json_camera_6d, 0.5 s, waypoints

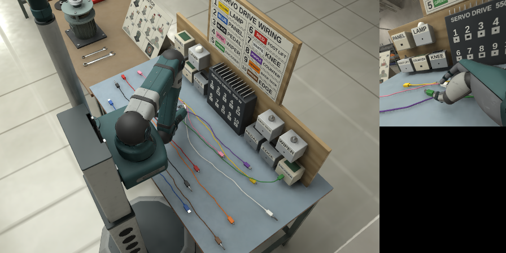R -73 -89 1696, -26 -34 90, 90 -42 10, 14, tips 15 26 124, 15 68 125, 6 44 75. Base. Camera 2158, 0 -59 -80
{"arm": {"position": [-0.073, -0.089, 1.696], "rotation": [-0.347, -0.839, -0.418, 0.901, -0.422, 0.098], "gripper": 0.014, "thumb": [0.015, 0.026, 0.124], "index": [0.015, 0.068, 0.125], "middle": [0.006, 0.044, 0.075]}, "base": [0.000, 0.000, 0.000]}

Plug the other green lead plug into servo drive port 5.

{"arm": {"position": [-0.081, -0.107, 1.736], "rotation": [-0.365, -0.826, -0.429, 0.883, -0.453, 0.121], "gripper": 0.014, "thumb": [0.014, 0.026, 0.125], "index": [0.015, 0.067, 0.125], "middle": [0.006, 0.043, 0.074]}, "base": [0.000, 0.000, 0.000]}
